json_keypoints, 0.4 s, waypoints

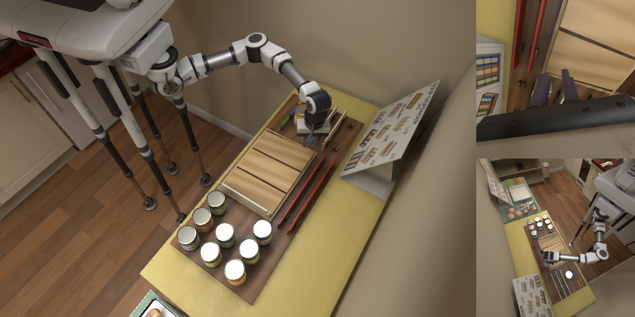R 809 29 145, 0 0 -100, -93 -37 0, 22. Base. Camera 905 -682 1093, -28 48 -83, 91 42 -6
{"arm": {"points": [809.5, 28.7, 265.4, 829.0, 36.5, 145.4, 789.7, 20.9, 145.4]}, "base": [0.0, 0.0, 0.000]}

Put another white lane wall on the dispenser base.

{"arm": {"points": [858.1, 151.2, 238.2, 879.8, 150.6, 118.3, 837.6, 154.1, 118.1]}}
